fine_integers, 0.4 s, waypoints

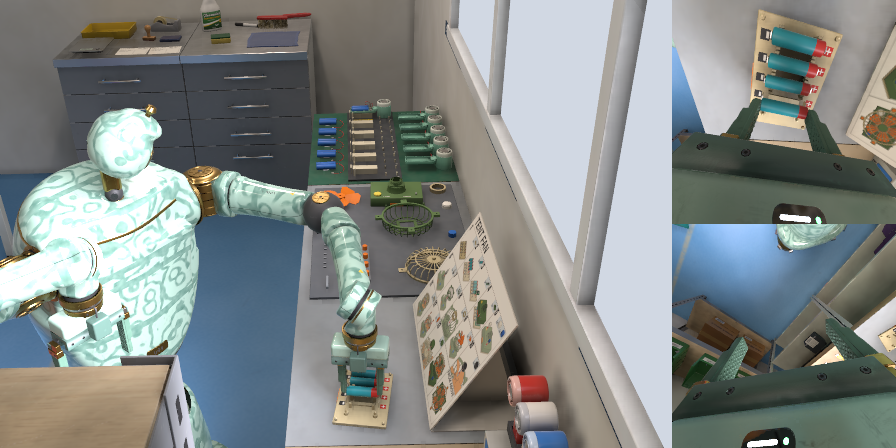R 379 -260 277, 0 0 -100, 0 100 0, 110. L 632 152 60, 1 1 -100, 87 50 1, 63. Base. Camera 1338 -746 1113, -56 66 -50, 78 63 -3
37885,-25954,27738,-10,-31386,11,11000,63169,15219,5968,15730,27189,202,6272,0,0,0

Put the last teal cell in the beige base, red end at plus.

37874,-25950,27742,-10,-31387,14,11000,63158,15117,5057,15732,27187,212,5286,-1,4,2
